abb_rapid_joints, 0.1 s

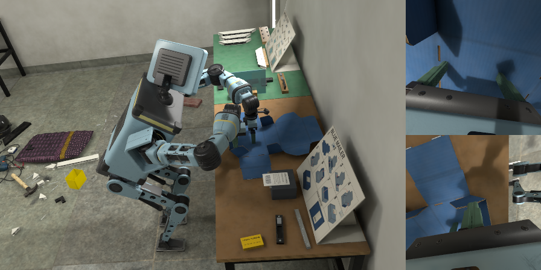R joints 145 35 -96 109 -74 90 -17, 487 -131 97, 0 1 -100, -100 0 0, 0. L joints 138 12 -104 78 102 -81 63, 585 36 15, 1 0 -100, 0 -100 0, 109. Torso joints 234. Base. Camera 488 -1554 1326, -9 78 -63, 99 1 -12
T_ROB_R: MoveAbsJ [145.1,34.9,-95.5,108.5,-74.5,89.6,-17.1], vmax, fine, tool0;
T_ROB_R: g_MoveTo 0.0;
T_ROB_L: MoveAbsJ [137.5,12.4,-103.5,77.7,101.9,-81.1,63.4], vmax, fine, tool0;
T_ROB_L: g_MoveTo 109.4;
Set_torso [233.8];
Set_base [0.0,0.0,0.0];

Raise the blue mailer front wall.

T_ROB_R: MoveAbsJ [143.3,33.3,-96.2,103.1,-76.4,89.3,-20.9], vmax, fine, tool0;
T_ROB_R: g_MoveTo 5.0;
T_ROB_L: MoveAbsJ [136.3,12.5,-104.0,77.6,101.6,-80.0,62.9], vmax, fine, tool0;
T_ROB_L: g_MoveTo 110.0;
Set_base [0.1,0.0,0.0];
